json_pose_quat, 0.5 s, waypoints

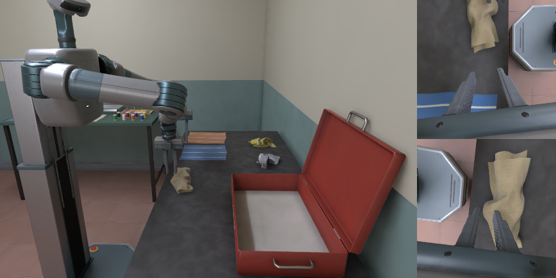R 432 64 60, 1 3 -100, 100 0 1, 28. L 455 271 131, 5 -31 -95, -99 -14 0, 44. Base. Camera 665 -1166 625, -4 95 -31, 100 4 -1
{"right": {"position": [0.432, 0.064, 0.060], "rotation": [0.006, -0.706, -0.708, -0.015], "gripper": 0.028}, "left": {"position": [0.455, 0.271, 0.131], "rotation": [0.102, 0.746, -0.647, 0.119], "gripper": 0.044}, "base": [0.000, 0.000, 0.000]}

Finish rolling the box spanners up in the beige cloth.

{"right": {"position": [0.432, 0.064, 0.015], "rotation": [0.006, -0.707, -0.707, -0.017]}, "left": {"rotation": [0.101, 0.746, -0.647, 0.118]}}
